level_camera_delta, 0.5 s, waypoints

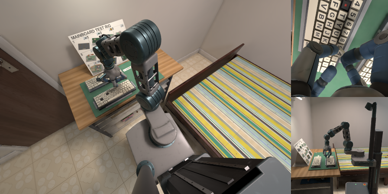R -211 585 452, 0 100 0, -18 0 98, 13, tips 0 -16 158, 21 0 125, 0 17 158, -21 0 125. Base. Head -26 60. Camera 656, 0 87 50, 100 0 0

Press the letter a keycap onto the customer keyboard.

R417505397499457501499t500500500i500500500m500500500r500500500
